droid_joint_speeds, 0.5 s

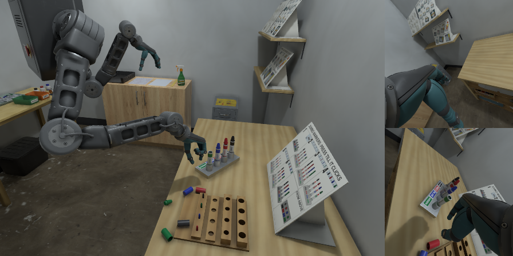R joints -36 24 18 120 14 -51 1, 342 -454 134, -1 -24 -97, 100 -5 0, 16, tips 15 25 124, 15 69 125, 6 43 74, -10 41 66. L joints 20 -7 -27 128 -15 -115 18, 454 70 421, 0 0 -100, -100 0 0, 96, tips 15 12 123, 21 -106 124, 4 -106 125, -13 -107 122. Torso joints 569. Camera -189 -1026 669, 59 67 -44, 76 -65 2

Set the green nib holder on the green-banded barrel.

[-0.43, 0.62, 0.18, -0.39, 2.04, 0.31, -1.47, 0.84, 0.000, 0.000, 0.000, 0.000, 0.000, 0.000, 0.000, 0.000, 0.000, 0.000, 0.000, 0.000, 0.00, 0.00, 0.00, 0.00, 0.00, 0.00, 0.00, 0.00, 0.000, 0.000, 0.000, 0.000, 0.000, 0.000, 0.000, 0.000, 0.000, 0.000, 0.000, 0.000, 0.000]
